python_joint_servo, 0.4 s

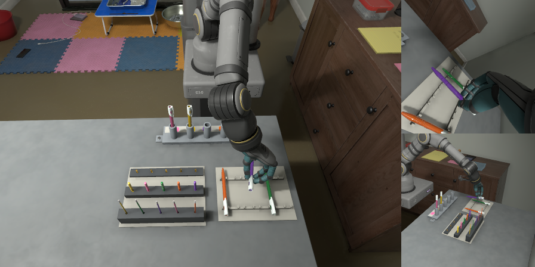R joints -18 34 -22 87 47 53 -109, 561 83 83, 19 -21 -96, 20 96 -17, 7, tips 13 30 105, 20 49 106, 5 49 106. Torso joints 527. Base. Camera 839 -30 602, -62 -1 -79, 0 100 -2
arm.servo_j([-0.320, 0.588, -0.381, 1.510, 0.822, 0.924, -1.894])
arm.gripper.move(0.007)
arm.move_thumb(0.013, 0.030, 0.105)
arm.move_index(0.020, 0.049, 0.106)
arm.move_middle(0.005, 0.049, 0.106)
torso.move(0.527)
base.move(0.000, 0.000, 0.000)

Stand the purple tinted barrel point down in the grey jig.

arm.servo_j([-0.624, 0.264, -0.553, 1.883, 0.506, 0.533, -1.590])
arm.gripper.move(0.000)
arm.move_thumb(0.013, 0.035, 0.103)
arm.move_index(0.019, 0.047, 0.105)
arm.move_middle(0.005, 0.046, 0.105)
